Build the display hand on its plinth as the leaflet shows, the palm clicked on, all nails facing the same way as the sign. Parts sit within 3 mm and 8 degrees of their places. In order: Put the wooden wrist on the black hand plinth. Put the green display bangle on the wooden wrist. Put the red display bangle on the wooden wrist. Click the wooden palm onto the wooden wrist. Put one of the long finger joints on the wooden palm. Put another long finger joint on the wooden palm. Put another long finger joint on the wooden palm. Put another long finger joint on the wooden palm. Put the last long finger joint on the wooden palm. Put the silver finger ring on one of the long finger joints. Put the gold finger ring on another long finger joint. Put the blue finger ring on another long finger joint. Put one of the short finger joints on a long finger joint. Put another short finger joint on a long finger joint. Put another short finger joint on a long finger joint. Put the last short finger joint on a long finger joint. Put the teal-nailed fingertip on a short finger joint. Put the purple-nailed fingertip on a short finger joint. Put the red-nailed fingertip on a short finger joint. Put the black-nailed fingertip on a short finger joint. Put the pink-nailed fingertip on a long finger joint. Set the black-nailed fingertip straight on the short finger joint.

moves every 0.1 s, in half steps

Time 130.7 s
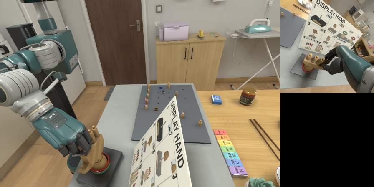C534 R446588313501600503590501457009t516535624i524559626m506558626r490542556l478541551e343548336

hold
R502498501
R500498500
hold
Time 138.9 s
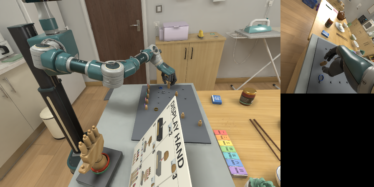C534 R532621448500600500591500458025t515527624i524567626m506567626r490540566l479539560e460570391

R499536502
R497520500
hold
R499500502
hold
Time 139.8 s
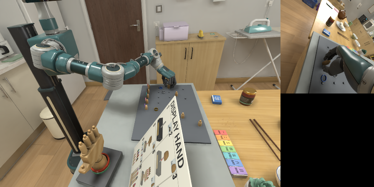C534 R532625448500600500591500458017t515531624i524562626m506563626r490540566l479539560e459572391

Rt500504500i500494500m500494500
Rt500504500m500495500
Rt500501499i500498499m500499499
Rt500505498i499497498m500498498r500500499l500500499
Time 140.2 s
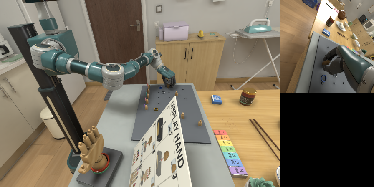C534 R532625448500600500591500458011t515532625i524558626m506558626r490540566l479539560e459572391

Rt501509497i499495498m500496498r500500497l501500497
Rt501510497m500496498
Rr500500497
Ri499495498r500500497l501500498
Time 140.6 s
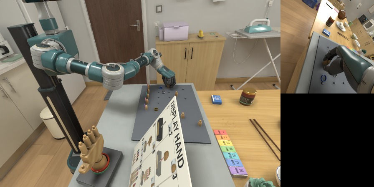C534 R532625448500600500591500458009t515534624i524558626m507558625r490540563l479539557e459572391

Rl500500498
Rr500500497l500500498
Rr500500497l500500498
R496496502
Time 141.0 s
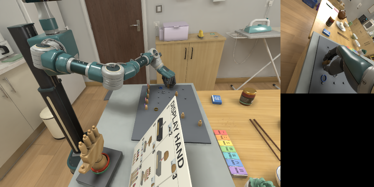C534 R532625448500600500591500458009t515534624i524558625m507558625r490540560l479540554e459572391

R497480500r500501497l500501498
R495462496e504478493
R483448477
R468444454t501508498r500501499l500501499
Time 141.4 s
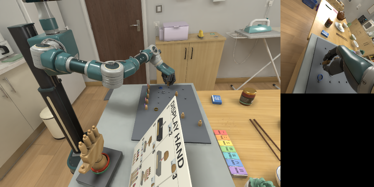C534 R531618446500600500591500458009t515534624i524558625m507558625r490541557l478540552e459569388

R457448434
R451452423
R447456417r499502499l500501499e461478413
R447458417
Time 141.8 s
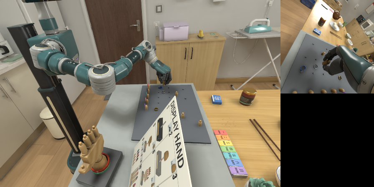C534 R521608430501600500591499458009t515534624i524558625m507558625r490542556l478542551e452565370

R447458417
R447456417
R447456417
R447456417
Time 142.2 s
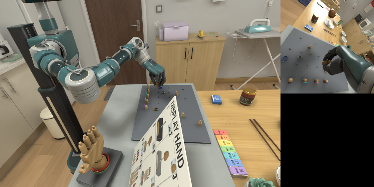C534 R510598411501600500591499458009t515534624i524558625m507558625r490543556l478542551e440561353

R446458419e429472433
R446458419
R447456417
R447456417502500501500
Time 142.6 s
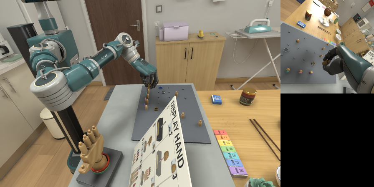C534 R500591395501600500591499458009t515534624i524558625m507558625r490543556l478542551e424555340

R447458417
R447458417
R447456417
R446456419
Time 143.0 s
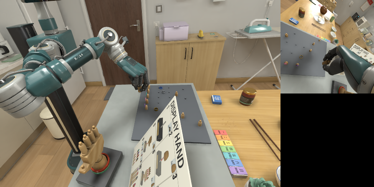C534 R487580375501600501591500458009t515534624i524558625m507558625r490543556l478542551e404551331

R446456419
R447456417
R447458417
R446458419
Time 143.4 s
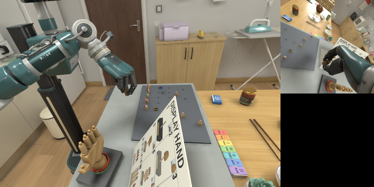C534 R476571356500600501591500458009t515534624i524558625m507558625r490543556l478542551e384548328

R446456419
R447456417
R447458417500500500500e438504504
R446458419t502509497i498494498e447510507
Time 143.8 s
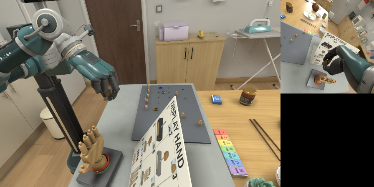C534 R464562338501600501591500458009t515534624i524558625m507558625r490543556l478542551e369547328

R445460417e451508508
R446466416e457504507
R444482415e455506509
R446504416500500500500
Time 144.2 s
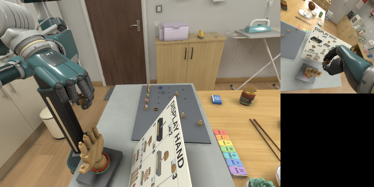C534 R453555320501600501591500458009t516534624i524558625m506558625r490543556l478542551e359549330

R454540428
R465570446
R478590468
R489600485
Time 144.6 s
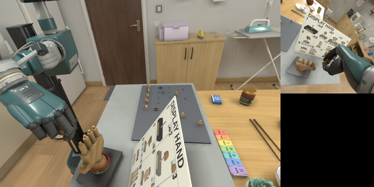C534 R445569307501600501591500458009t516534624i524558625m506558625r490543556l478542551e348550334

R497604497
R500598500
R500580503
R500560503
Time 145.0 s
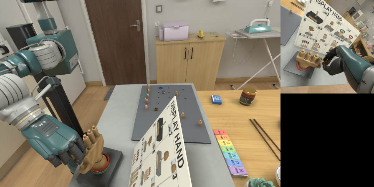C534 R444589306501600502591500458009t516534624i524558625m506558625r490543556l478542551e343551336

R500532503
Re503518500
hold
hold
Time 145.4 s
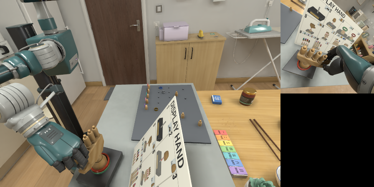C534 R444593306501600502591500458009t516534624i524558625m506558625r490543556l478542551e342553336

hold
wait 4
R503498503
hold
hold
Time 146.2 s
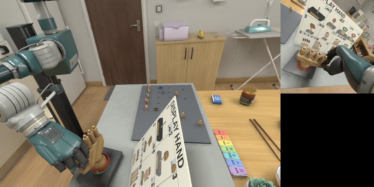C534 R445593306501600501591500458009t516534624i524558625m506558625r490543556l478542551e343553336

hold
Rt500508498m500497499
hold
hold
R499502504
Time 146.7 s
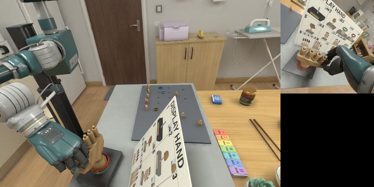C534 R445593306501600501591500458009t515534624i524558625m507558625r490543556l478542551e343553336

R498506506501500498500
R499508504
R500506503
R502506501
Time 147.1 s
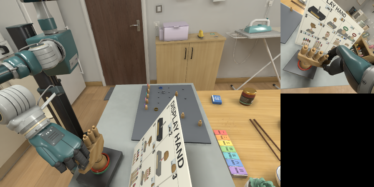C534 R445595307502600502591499458009t515534624i524558625m507558625r490543556l478542551e342553336

R503506500
R501506498
R499504502
R499506504
